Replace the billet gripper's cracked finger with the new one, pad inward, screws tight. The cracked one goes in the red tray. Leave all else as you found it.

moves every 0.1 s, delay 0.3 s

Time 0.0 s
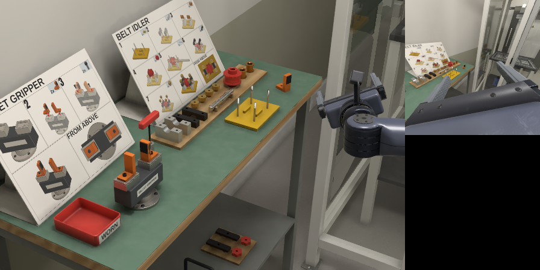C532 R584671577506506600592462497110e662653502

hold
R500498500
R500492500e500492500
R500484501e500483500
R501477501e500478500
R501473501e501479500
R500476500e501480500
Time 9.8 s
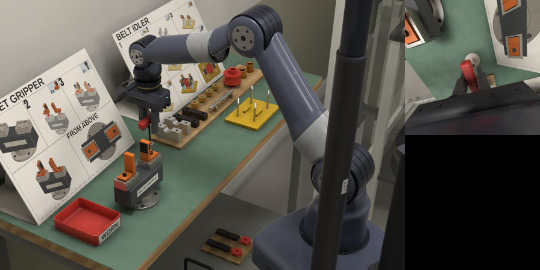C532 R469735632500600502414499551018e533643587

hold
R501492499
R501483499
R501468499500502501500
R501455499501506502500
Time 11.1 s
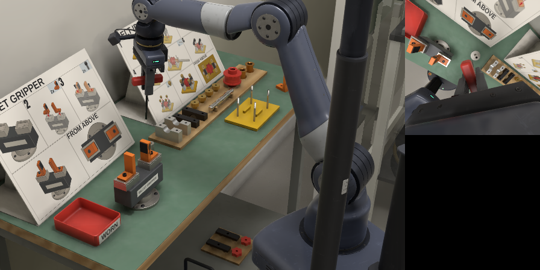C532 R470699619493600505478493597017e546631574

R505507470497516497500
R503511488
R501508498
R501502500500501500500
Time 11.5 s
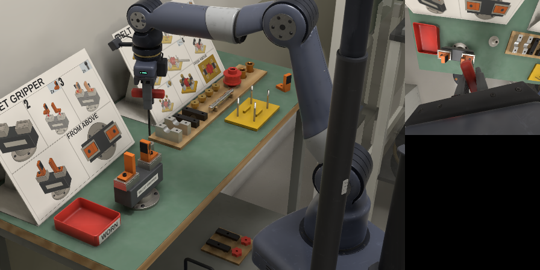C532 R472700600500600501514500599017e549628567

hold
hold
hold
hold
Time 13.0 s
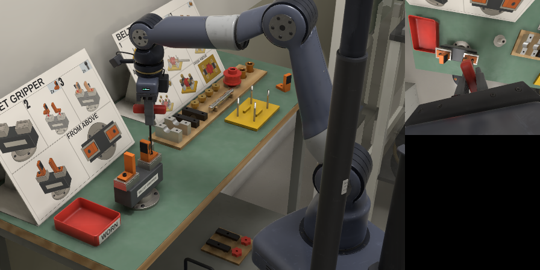C532 R472709599498600500506500600017e548629567

R501500501500460501500
R501500500500458501500
R501500500500458501500
R501500500500458500500
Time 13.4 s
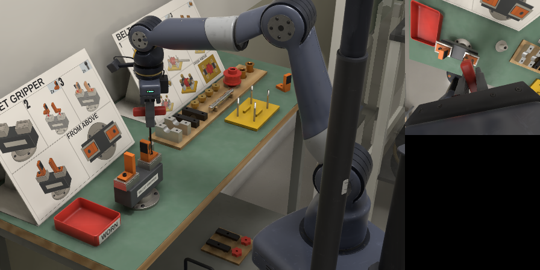C532 R472709599499600499481500598017e547629567

R501500500500458500500
R501500500500461500500
R501500500500476500500
R501500500500491500500
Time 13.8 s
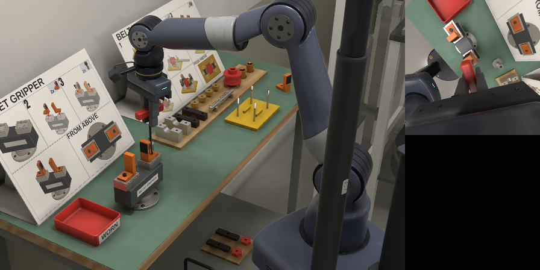C532 R472709600499600499426500568017e547629567

hold
hold
R501500501500478500500
R501500501500455501500
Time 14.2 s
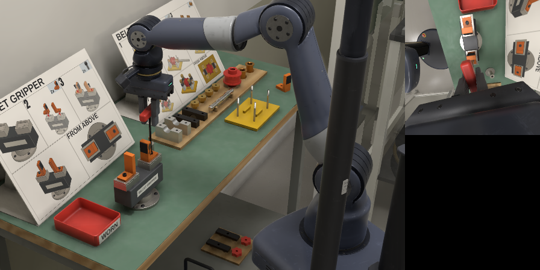C532 R472709600500600499407500536017e547629567

R501500500500447501500
R501500500500445500500
R501500500500445500500
R501500500500446500500
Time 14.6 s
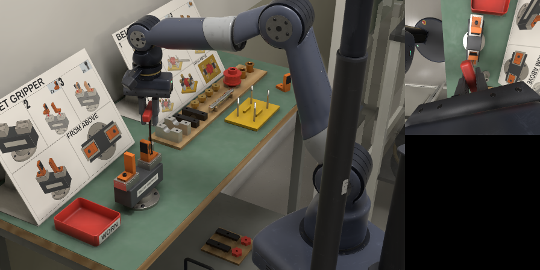C532 R472709600500600499400500504017e547629568

R501500500500446500500
R501500500500445500500
R502500500500446500500
R502500500500445500500
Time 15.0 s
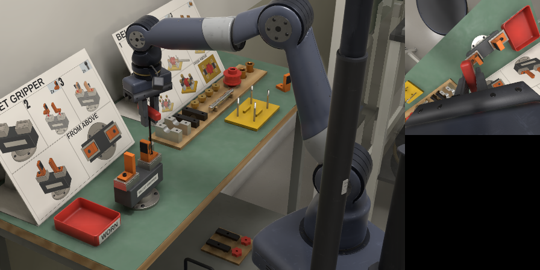C532 R472709599501600499428500430017e546629568

R502500500500445500500
R501500500500446500500
R501500500500445500500
R502500500500446500500
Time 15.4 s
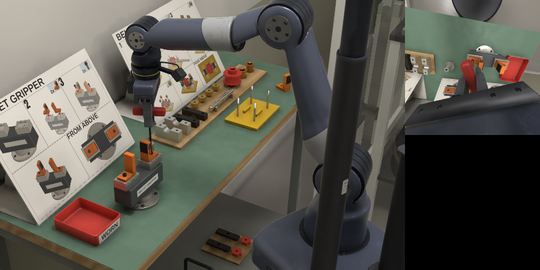C532 R472709599501600500503500400017e546629567

R502500500500446500500
R502500500500446500500
R502500500500446500500
R502500501500446500500
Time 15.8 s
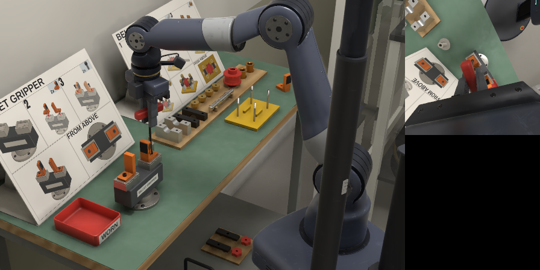C532 R472709599501600501574500433017e546629567

R502500501500446500500
R502500501500449500500
R502500500500469500500
R501500500500488500500
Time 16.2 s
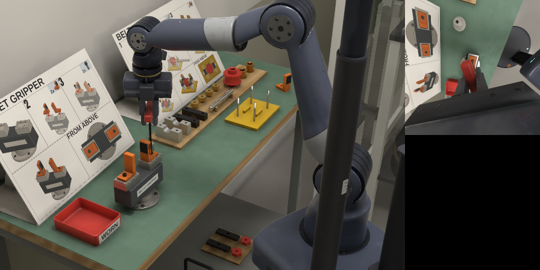C532 R472709599500600502600500508017e547629567

hold
hold
R501496501
R501493501500505500500
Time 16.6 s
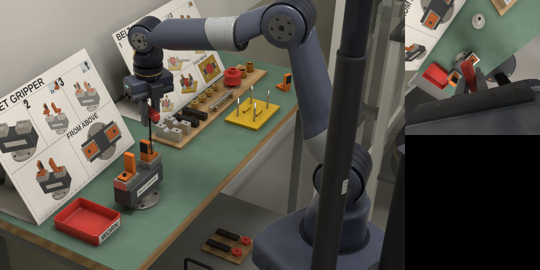C532 R472709599499600501584500555017e547629567

R501492500500525500500
R501496500501547500500
R501498500501557500500
R501499500500559500500
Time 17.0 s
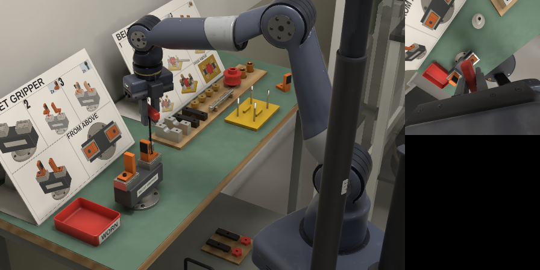C532 R472708599500600501588500548017e548629567

R501499500500559500500
R501500500500559500500
R501500500500560500500
R501499501500559500500
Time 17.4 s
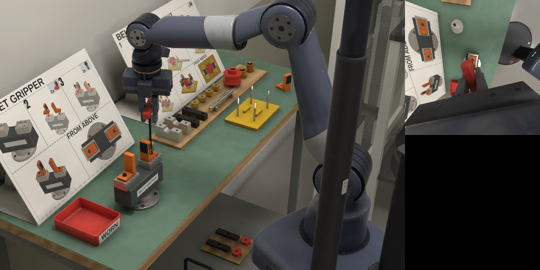C532 R472707599500600502597500477017e547629567

R501499501500558500500
R501500500500559500500
R502500500500559500500
R502499500499558500500
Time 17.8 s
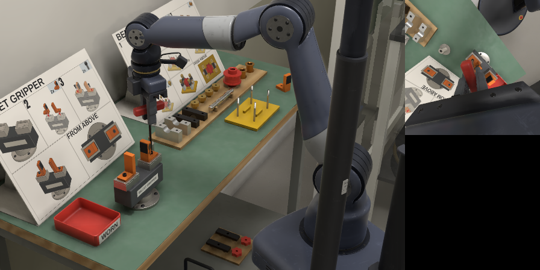C532 R472707599501600501543500410017e547629567

R502499501499559500500
R501500501500560500500
R501500500500560499500
R502499500500560500500
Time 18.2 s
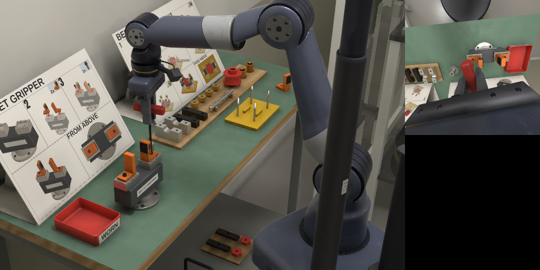C532 R472707599501600499458500409017e546629567

R502499500500559500500
R502499500500560500500
R501499500500559500500
R501499500501559500500
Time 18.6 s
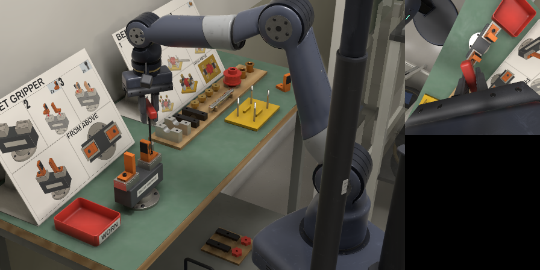C532 R472708600500600498403500475017e547629568

R502499499500560500500
R502499499500560500500
R502499500500560499500
R501500500500556499500
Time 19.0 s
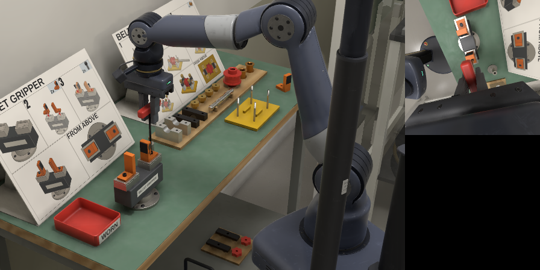C532 R472708600499600499427500568017e548629567

R501503500500535500500
R502505500500508500500
R501503500500477500500
R501501500500453500500
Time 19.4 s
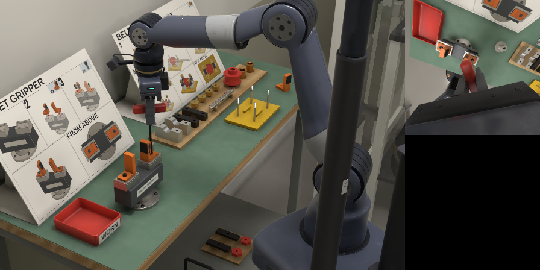C532 R472708599499600500501500600017e548629567

R501500501500443501500
R501500501500442501500
R501500501500441500500
R501500500500441500500
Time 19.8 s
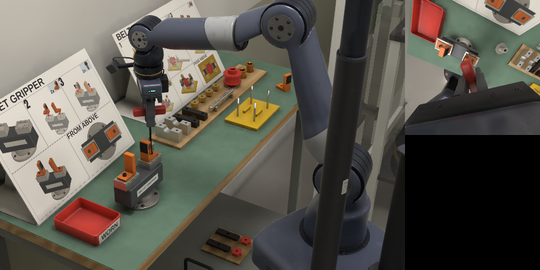C532 R472709599499600499459500591017e547629567

R501500500500440501500
R501500500500440501500
R501500500500440500500
R501500500500441500500
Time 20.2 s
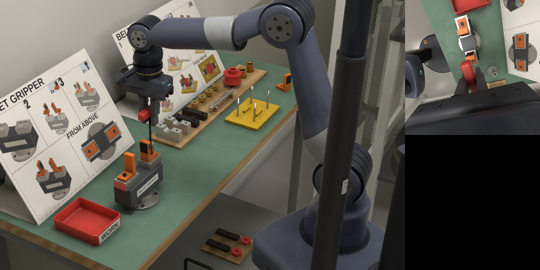C532 R472709600500600499407500538017e547629568

R501500500500440500500
R501500500500440500500
R501500500500441500500
R501500500500440500500
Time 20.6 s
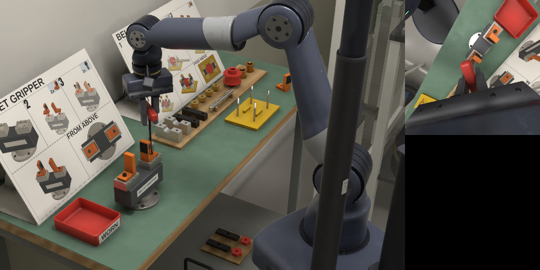C532 R472709600501600499413500452017e546629568

R502500500500441500500
R502500500500440500500
R502500500500441500500
R502500500500442500500
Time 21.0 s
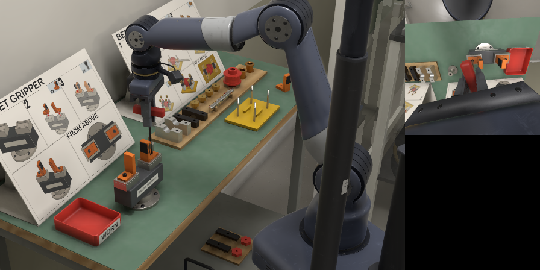C532 R472709599502600500495500400017e546629567

R502500500500441500500
R502500500500440500500
R502500500500441500500
R502500500500440500500
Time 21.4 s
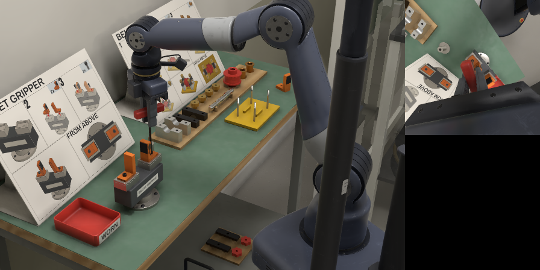C532 R472709599501600501566500425017e546629567

R502500501500441500500
R502500501500444500500
R502500501500465500500
hold
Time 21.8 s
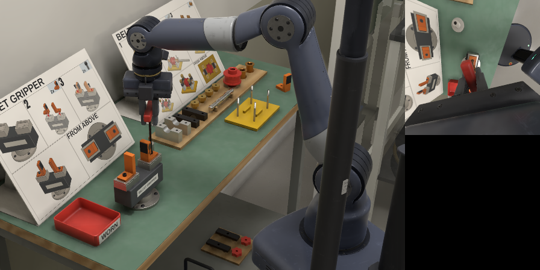C532 R472709599500600502599500515017e547629567

hold
R501500500
R501499500
R501496500
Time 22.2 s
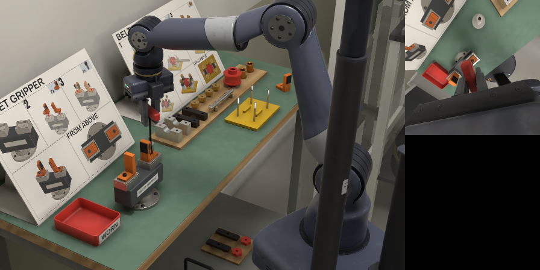C532 R472709599499600501584500554017e548629567

R501493500500504500500
R501492500500524500500
R501496500500547500500
R501499500500557500500
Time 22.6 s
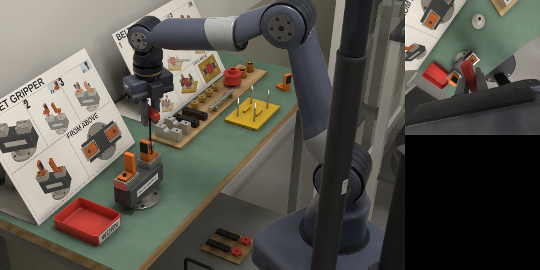C532 R472708599500600501584500554017e548629567

R501499500500559500500
R501499500500560499500
R501499501500559499500
R501500501500560500500
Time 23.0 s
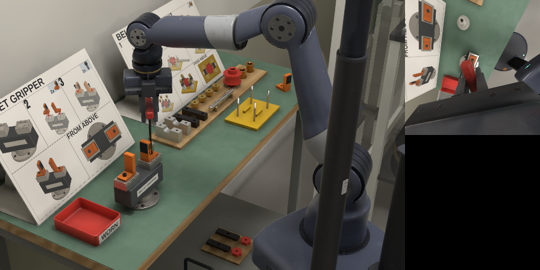C532 R472707599500600501600500500017e548629567

R501500500500560500500
R501500500500560500500
R501499500500559499500
R502499501500559499500
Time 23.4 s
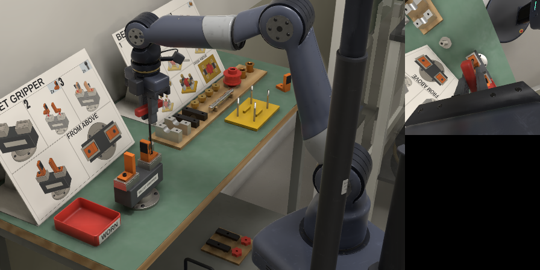C532 R472707599501600501563500422017e547629567

R502500501500559500500
R501500500500559500500
R501499500500559500500
R502499500500560500500
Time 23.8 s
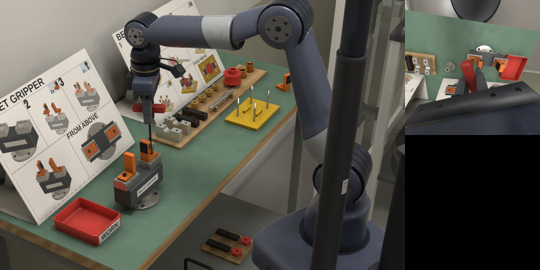C532 R472707600502600499468500405017e546629568

R502499500500560500500
R502499500500560500500
R502499500500559500500
R502499500500559500500
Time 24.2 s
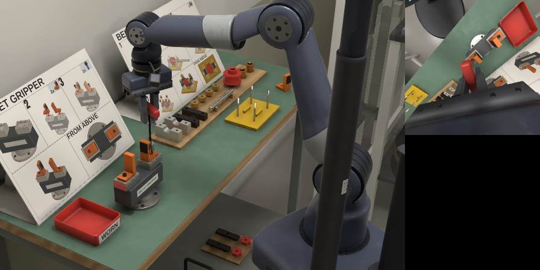C532 R472707600500600498406500466017e547629568

R501499500500558499500
R501500500500559499500
R501500500501559500500
R502499500501559500500
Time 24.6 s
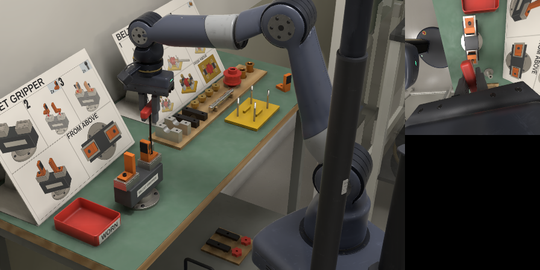C532 R472707600499600498409500541017e548629567

R502499499500556500500
R501502500500535500500
R501505500500509500500
R501504500500477500500
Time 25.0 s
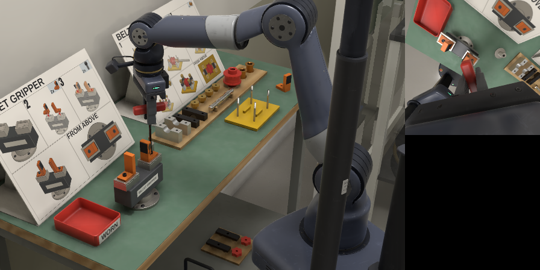C532 R472707600499600500484500599017e548628567

R501501501500453500500
R501500501500443500500
R501500501500442501500
R501500501500440501500
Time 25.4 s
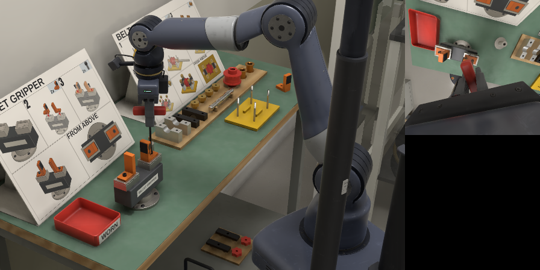C532 R472709599499600500480500598017e547629567

R501500500500441500500
R501500500500441500500
R501500500500441501500
R501500500500441501500
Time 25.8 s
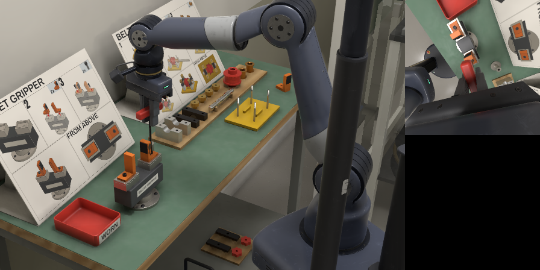C532 R472709600499600499417500556017e547629567

R501500500500440500500
R501500500500441500500
R501500500500440500500
R501500500500441500500
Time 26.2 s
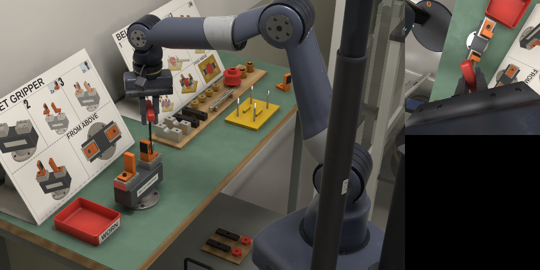C532 R472709600500600499404500471017e547629568

R501500500500441500500
R502500500500441500500
R502500500500440500500
R502500500500441500500
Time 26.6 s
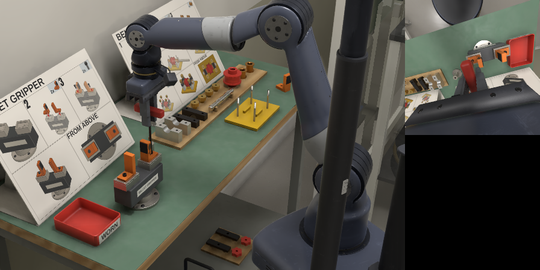C532 R472709599502600499472500404017e546629567

R502500500500440500500
R502500500500440500500
R502500500500441500500
R502500500500441500500
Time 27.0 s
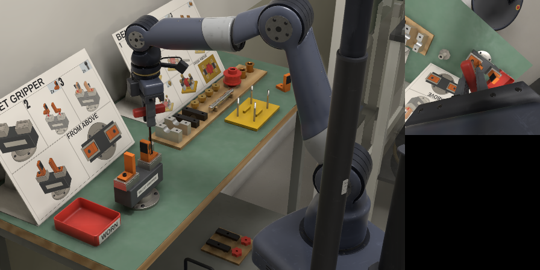C532 R472709599501600501557500418017e546629567

R502500500500440500500
R502500500500441500500
R502500501500445500500
R502500501500465500500
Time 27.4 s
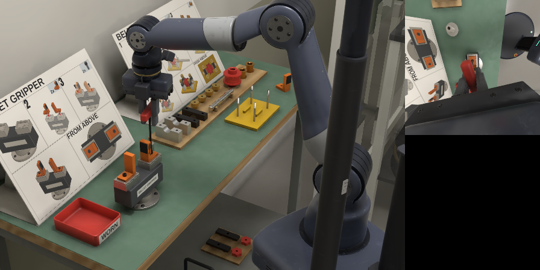C532 R472709599500600501598500482017e547629567

R501500501500488500500
R501500500500498500500
hold
R501499500
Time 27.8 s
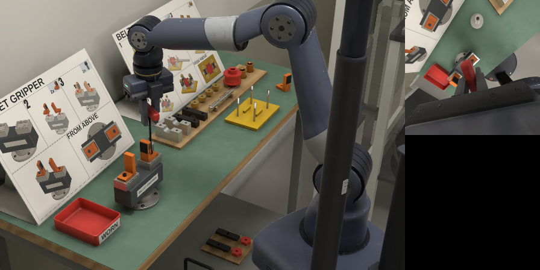C532 R472709599499600501584500554017e548629567

R501496500
R501493500500505500500
R501492500500525500500
R501496500500547500500
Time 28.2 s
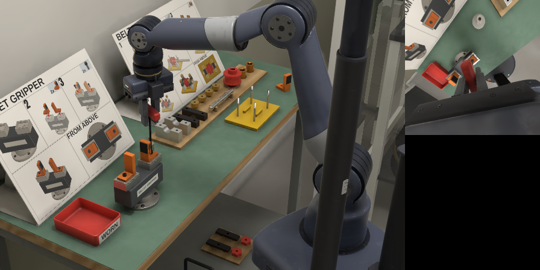C532 R472709599499600501584500555017e548629567

R501499500500557500500
R501499500500559500500
R501499500500559500500
R501499501500559499500
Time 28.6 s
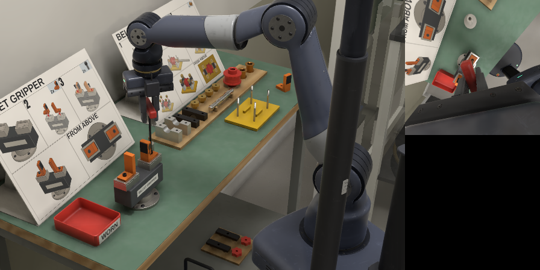C532 R472707599500600501598500522017e548629566

R501500501500559499500
R501500501500559500500
R501500500500559500500
R502499500500559500500
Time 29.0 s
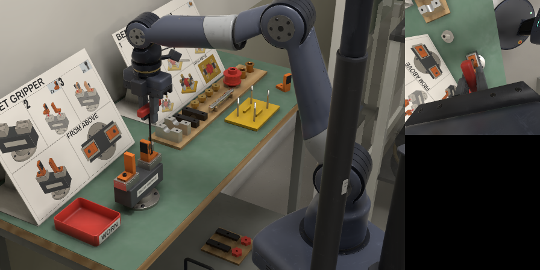C532 R472707599501600501578500438017e547629567

R502499500500559500500
R502499500500560500500
R501500500500559499500
R501500501500560500500
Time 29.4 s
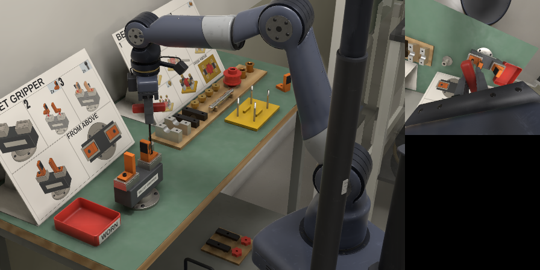C532 R472707599502600500501500400017e546629567

R501499501500559500500
R502499500500559500500
R502500500500560500500
R502499500500559500500
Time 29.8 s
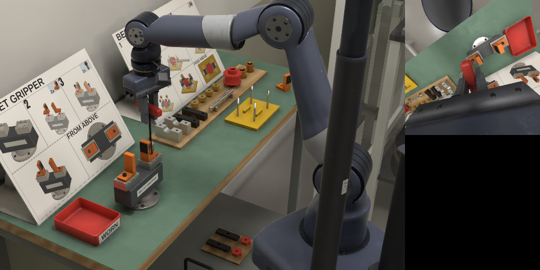C532 R472707600501600499423500436017e546629567

R502499500500560500500
R501499500500560500500
R501499500500560500500
R502499499500559500500
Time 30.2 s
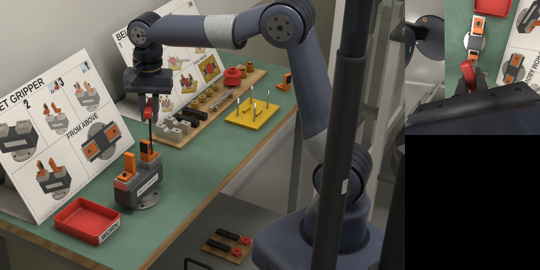C532 R472707600500600498405500530017e548629567

R502499499501558500500
R501500500500556499500
R501503500500535500500
R501505500500508500500
